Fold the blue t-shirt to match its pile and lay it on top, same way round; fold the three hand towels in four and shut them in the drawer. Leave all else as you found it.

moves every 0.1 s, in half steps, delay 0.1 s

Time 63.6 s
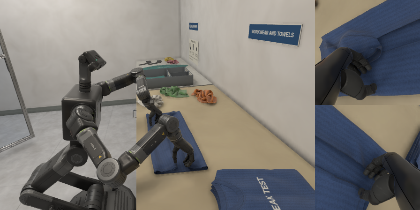C522 R518655457474597497596526511032t515524624i521570625m504570626r487570622l472572609e448633414 L486653551477597489413474458032t515477624i521430625m504430626r488430621l472428609e460589623

R479474507501500497500 L473476497500502500500
R484452513501500493500 L481458506500504500500
R486436519500500491500 L485446515500506500500
R486436521501500493500 L486446517498508501500
R486438521501500493500 L486446517500508500500
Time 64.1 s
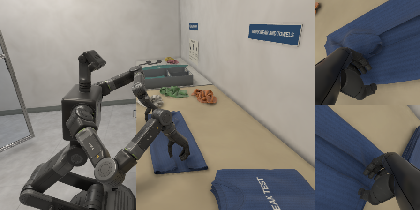C522 R514644460479598497597521511032t515524624i521570625m504570626r487570622l472572609e449630413 L481643552476597489412474461032t515477624i521430625m504430626r488430621l472428609e458584626

R487442518501500493500e513476499 L487450514500506500500
R492460511e507478496 L490466508500504500500
R496482505e503490496
hold
hold
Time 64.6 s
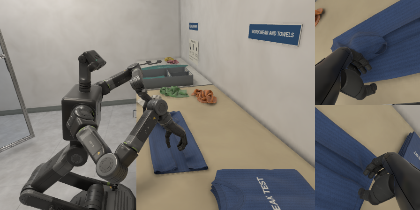C522 R513637462483598498598518511032t515524624i521570625m504570626r487570622l472572609e451626413 L479637554476597490410474464032t515477624i521430625m504430626r488430621l472428609e456581628

hold
B500499503
B500497512
B500493526
B501489540
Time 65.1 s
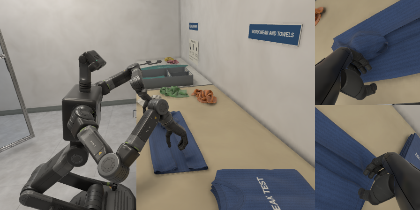C522 R515637466483598497597518515032t515524624i521570625m504570626r487570622l472572609e455626415 L479637556476597490412474461032t515477624i521430625m504430626r488430621l472428609e452581629

B501485553
B502482563
L498498501 B502480571
B502479577
B502478580
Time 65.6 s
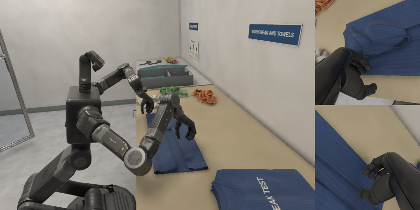C522 R529637489484598493591518536032t515524624i521570625m504570626r487570622l472572609e481626426 L473637569479597484423474442032t515477624i521430625m504430626r488430621l472428609e430581634

B502478580
B502479576
B502480572
B502482564
B501485554
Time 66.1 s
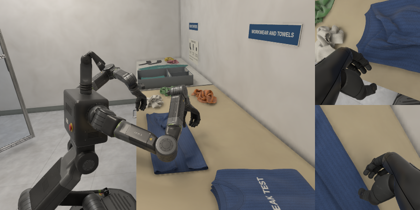C522 R537637519486598489579518559032t515524624i521570625m504570626r487570622l472572609e507626446 L462637582484597480440474424032t515477624i521430625m504430626r488430621l472428609e404581634

B501488542
B500492528
B500497513
hold
hold
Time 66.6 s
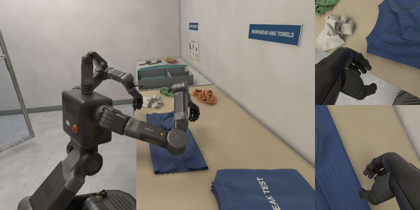C522 R538637530487598488573518566032t515524624i521570625m504570626r487570622l472572609e515626454 L458637585486597478447474419032t515477624i521430625m504430626r488430621l472428609e395581632

hold
hold
R492496532502492499500 L507500505504498498500
R486494567504484498500 L517504514505498497500
R482494588504480495500 L521506518507496496500
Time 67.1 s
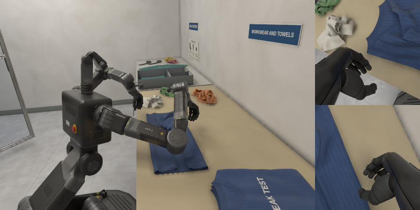C522 R537637536488599489570517570032t515524624i521570625m504570626r487570622l472572609e516627460 L459637586487597480448476418032t515477624i521430625m504430626r488430621l472428609e396581632

R484494587504482495500 L521506518506496494500
R484492584505482497500 L522504515508496493500
R483492582505482497500 L521504514509496495500
R483494582505482497500 L521504514509496495500
R483494582504480495500 L522506515507496496500
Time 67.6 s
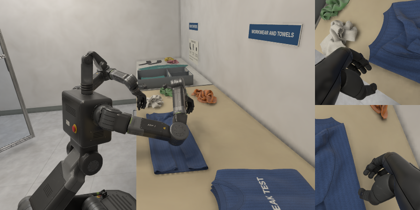C522 R533636558492599490558512581032t515524624i521570625m504570626r487570622l472572609e518628478 L466639591491599486450484415032t515477624i521430625m504430626r488430621l472428609e400582630

R483494582504480495500 L522506515506498494500
R483494582505482497500 L522504515506498494500
R483494582505482497500 L522504515509496495500
R483494582505482497500 L522506515509496495500
R484494584505482497500 L522506515509496495500
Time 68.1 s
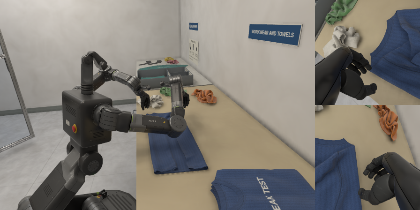C522 R530635579496600493544508590032t515524624i521570625m504570626r487570622l472572609e516626495 L472641595495600492452491413032t515477624i521430625m504430626r488430621l472428609e403583629

R483496582505482497500 L519506514506496494500e511496492
R485508568504484495500 L514508513505494497500e511500494
R486522553504486498500 L506510511504490498500e510508497
R488532545504488498500 L502514508502488499500e509514500
R488530545504488498500 L503512510501488497500e507504496
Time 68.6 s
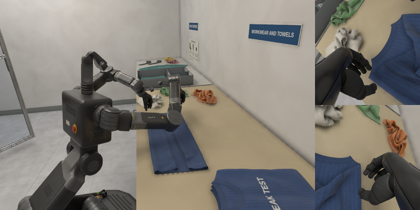C522 R527639596498600495531505595032t515524624i521570625m504570626r487570622l472572609e512626507 L476644599498600496458496410032t515477624i521430625m504430626r488430621l472428609e405584628

R488530545502488499500 L501512511502488499500e506508499
R487530546502488499500 L500512509502488499500e508508498
R487534546502488499500 L500514509500486500500
R489528542502488499500 L501512511500488500500
R492518527 L501508506500492500500
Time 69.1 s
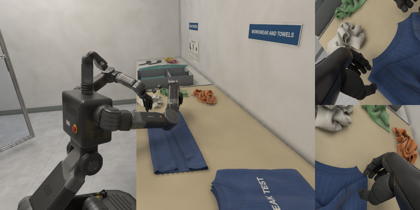C522 R524647608499600496520504598032t515524624i521570625m504570626r487570622l472572609e508628515 L477648602499600496468496405032t515477624i521430625m504430626r488430621l472428609e407586627

hold
hold
hold
hold
R497508499 L498508501
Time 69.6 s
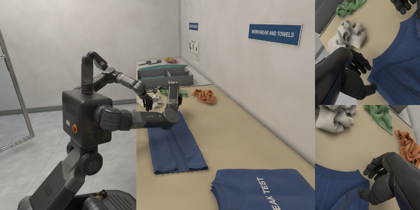C522 R524648609500600496519504598032t515524624i521570625m504570626r487570622l472572609e508628516 L477648602499600496469496405032t515477624i521430625m504430626r488430621l472428609e408586627

R499518498 L498518501
R499526498 L500526500
R499526498 L502524499
R499524498 L500526500
R499522498 L499524503
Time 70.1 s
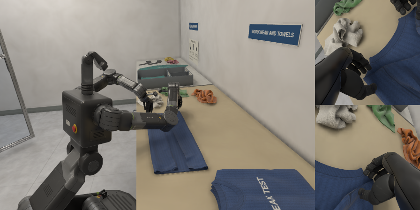C522 R524654609499600496519504598032t515524624i521570625m504570626r487570622l472572609e507631515 L477654602499600496469496405032t515477624i521430625m504430626r488430621l472428609e408590628

R500524500 L499526503
R500524500 L501522502
R497514499 L500514500
hold
Lt500499500
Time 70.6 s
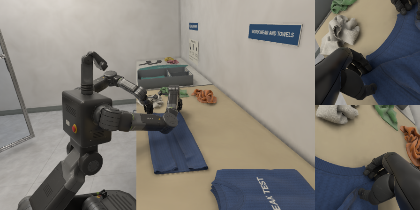C522 R524658609500600497520503598031t515524624i521570625m504570626r487570622l472572609e506633514 L478658603499600496469496405031t515477624i521430625m504430625r488430621l472428609e409592628

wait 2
R498504496t500504500i500496500m499495499r500495500l501495500 L498504496t500495500i500504500m500505500r500505500l500505500
R499504494m499495500 L496504493
R497504490t500504500i500496500m500495500r500495500l500495500 L495504491t501495500i500504500m500505500r500505500l500505500
R497504490t500504500i500496500m500495500r500495500l500495500 L495504491t501495500i500504500m500505500r500505500l500505500
R497504490t500504500i500496500m500495500r500495500l500494500 L495504491t501495500i500504500m500505500r500505500l500505500
R499504489t500504500i500496500m500495500r500495500l500494500 L495504491i500504500m500505500r500505500l500505500
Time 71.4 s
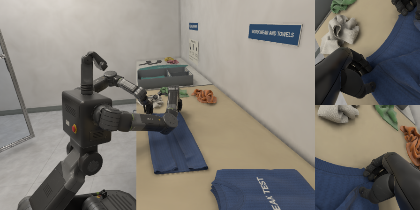C522 R523658608500600497519503598021t515528624i521565625m504563625r487563622l472565610e507634513 L477658601499600496469496405020t514471624i521436625m504437625r488437621l472435609e409592627

R499504489t500504500i500495500m500495500r500495500l500494500 L495504491t501496500i500504500m500505500r500505500l500504500
R497504490t501504500i500495500m500494500r500495500l500494500 L495504491t500495500i500504500m500505500r500505500l500505500
Rt500504500i500495500m500494500r500495500l500494500 Li500505500m500505500r500505500l500504500
Rt501504501i500494500m500494500r500494500l500494500 Lt500496500i500505500m500506500r500505500l500505500
Rt501504500i500494499m500494499r500494500l500494500 Lt501495500i500506500m500506500r500505500l500505500
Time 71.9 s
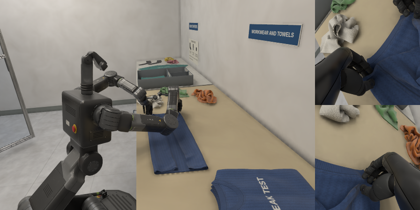C522 R523658607500600497519503598009t514533624i521559626m504556626r487555622l472555610e507634512 L477658600499600496469496405008t514466625i521441626m504444626r488445622l472442609e410592627

Rt501506500i500493500m500494500r500494500l500495499 Lt501494500i500506500m500506500r500505500l501505500
Rt501507499i500494499m500493499r500495500 Lt500497499i500507499m500507499r500505500l501505500
Rt500503499i500493499 Lt500499499i500508499r500505500l500505500
Rt501509497i499494498 Li500508498m501503498
Rt502523491i498488495m501494496 Lt500496499m501503498
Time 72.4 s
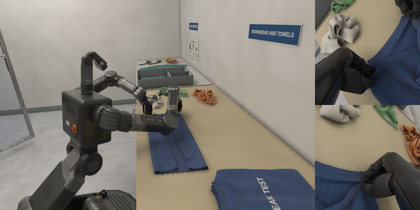C522 R523658607500600497519503598000t515535625i522551626m503549626r487548622l472549609e507634512 L477658600499600496469496405003t515467625i521447626m503450626r487452622l472450609e410592627

Rt504534485i498483492m501491495 Lt501483495i499507497m501506497
Rt505536482i498481491m502490494 Lt503470489i498513494m501509496
R501504497t505530484i499482491 Lt504462482i498519491m501512494
hold
hold
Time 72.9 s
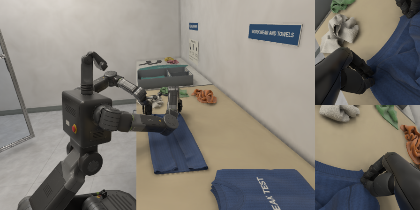C522 R523659606500600497520503598000t516546622i522550625m507546624r487547622l472549609e507635512 L477658600499600496469496405000t515463625i520448626m504450626r487453622l472451609e410592627

Lt505464482i499521490m501513494
hold
Lm501513493
R498498496500500500500 L496502497502500499500e503494496
R500486491504500500500 L498490492504500500500
R500474488508500498500 L499476485506500499500
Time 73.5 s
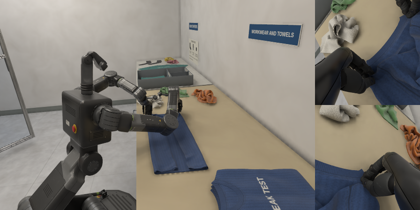C522 R523658606500600497519503598000t516547622i522551626m507546624r487547622l472549609e507635511 L477658600500600497469497405000t517463625i522448626m505451627r487453622l472451609e410591626

R500466484508500498500 L499466482508500498500
R499462485508500498500 L499462482510500497500
R499462485509500500500 L499464487510500497500
R501466486509500500500e512492480 L499466487507500496500
R500466484508500498500 L499466487508500498500
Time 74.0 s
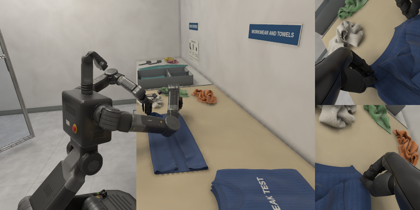C522 R524650603501600505519495598000t516547622i522551626m507546624r487547622l472549609e510634506 L477650596501600504469505405000t518461624i523447626m505453626r487453622l472451609e413586623

R499468487508500498500 L499468487508500498500
R498480492m498495496r500503500l501504500 L500480491
Rt503521488i498484492m497497497
Rt501513493i499489495m497499499
Rt501504497i501493497m498501500
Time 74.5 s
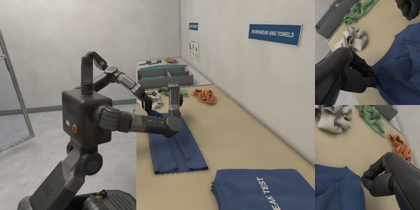C522 R524646601502600509519491598000t514548621i519553626m504547624r487550622l473553609e511633503 L478646594503600508469509405000t518461624i523447626m505453626r487453622l472451609e414584622

Rt501494501i502497500m499503502 L497498499
Ri500499500m499503502
R496498500500498500500t500491502i501503501m499507503r500505500l499504501
R496502500497496499500t500482502i501515502m499516502r500511500l499511502
R496504500496494500500t500473502i501528503m500526502r500522501l498520501
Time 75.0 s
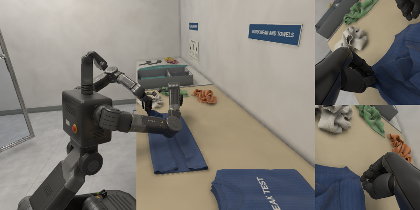C522 R524646601502600509519491598000t514540622i523553626m502553626r487553622l472555609e511633504 L478646594503600508469509405000t518461624i523447626m505453626r487453622l472451609e414584622

R496504500496494500500t500476501i500524500m500525501r500522500l500519500
R496504502496494500500t500486500i498513498m502514498
R496504502496494500500i498504498r500508499l501509499
R496504500496494500500t501499500
R496504500496494500500i499500499
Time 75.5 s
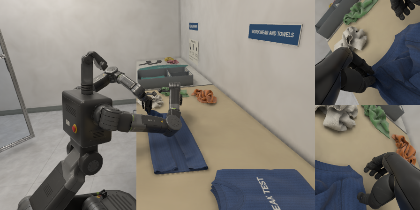C522 R524647601501600505513495599050t514514624i522579626m504579626r487578622l472579610e511632505 L478646595503600508469509405000t518461624i523447626m505453626r487453622l472451609e414584622

R496504500496494500500
R496504500496494500500t500501500
R496504500496494500500t500501501
R496504500496494500500
R496504500496494500500
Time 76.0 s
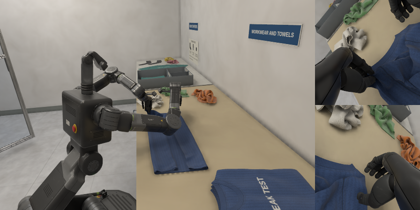C522 R523649601501600501508499600049t515515624i521578626m504579625r487579622l472580609e511631507 L478646595503600508469509405000t518461624i523447626m505453626r487453622l472451609e414584622

R496504500496494500500
R496502500496494500500
R496502500496494500500
R496510500498494501500
R497520499
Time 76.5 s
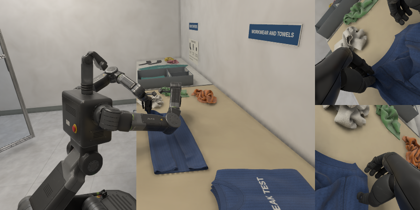C522 R522650601500600497503503600049t515515625i521578626m504579625r487579622l472580609e510631508 L478646595503600508469509405000t518461624i523447626m505453626r487453622l472451609e414584622

R499526498500500500500
R500526500
R498526501
R497526499
R497518499
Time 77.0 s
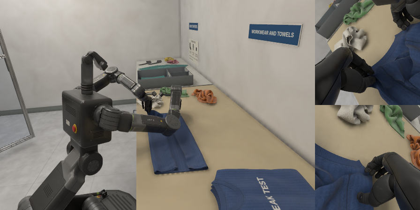C522 R522657601500600497502503600049t515515625i521578626m504579625r487579622l472580609e509634507 L478646595503600508469509405000t518461624i523447626m505453626r487453622l472451609e414584622

R497508499
hold
Rt501501500
hold
R498506496t501504500i500496500m500497501r500496500l500496500
R497506495t501505500i500495500m500495501r500495500l500495500
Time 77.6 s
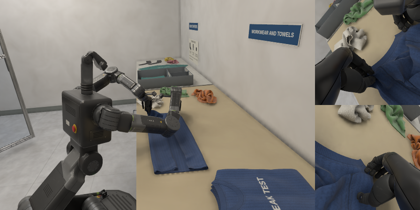C522 R522658602500600497502503600048t515515625i521578625m504578625r487578622l472580609e509635507 L477646594503600508469509405000t518461624i523447626m505453626r487453622l472451609e414584622

R498506492t500505500i500495500m500495500r500495500
R497506490t500505500i500495500m500495500r500495500l500495500
R499506489t500505500i500495500m500495500r500495500l500495500
R499506489t501505500i500495500r500495500l500495500
R500506491t501505500i500494500m500496500r500495500l501495500
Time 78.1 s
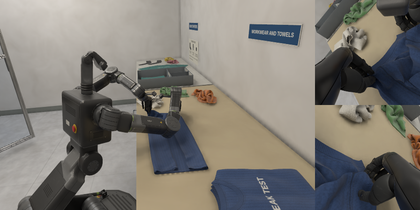C522 R522658600500600497502503600033t514522625i521570626m504570625r487569622l472571609e509635506 L477646594503600508469509405000t518461624i523447626m505453626r487453622l472451609e414584622

R500506491t501505500i500494500m500496501r500495500l501495500
R499506489t501505500i500494500m500496501r500495500l500495500
R499506489t500506500i500494500m500495500r500495500l500495500
R499506489t500506500i500493500m500494500r500495500l500495500
R499506489t500505500i500493500m500495500r500495500l500494500
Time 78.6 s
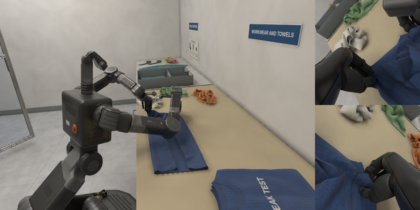C522 R522658598500600497502503600020t515528625i521562626m504563625r487561622l472563609e510636504 L477646595503600508469509405000t518461624i523447626m505453626r487453622l472451609e414584622

R499506489t500506500i500492499m500495500r500494500l500495500
R499506489t501506500i500491499m500494500r500494500l500494500
R499508489t501507500i500492499m500494500r500494500l500494500
Rt501508499i500492499m500493499r500494500l500494500
Rt501503499m500493499r501494500l500494500
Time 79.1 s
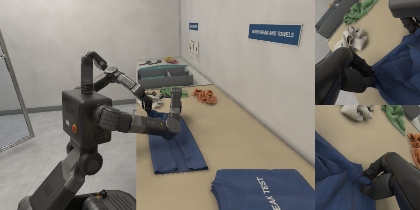C522 R522658597500600497502503600009t514533626i522556627m504558626r487552622l472554609e510636503 L477646595503600508469509405000t518461624i523447626m505453626r487453622l472451609e414584622

R500508496i499496499m500493499r501494500l501495500
Rt502514496i498491497m501496498
Rt503528490i498485494m501494496
Rt505539482i498478490m501491494
Rt506539482i498478490
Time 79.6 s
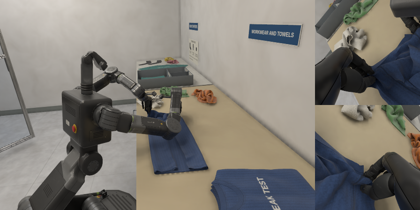C522 R522658597500600497502503600004t514535625i521552626m504554625r488548623l473549610e510636503 L477646594503600508469509405000t518461624i523447626m505453626r487453622l472451609e414584622

hold
Rr501494496
Rt506538481i498477489m501490495
Rr501494497
Rr501495498
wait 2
R502494495502502499500
R505480493506506499500
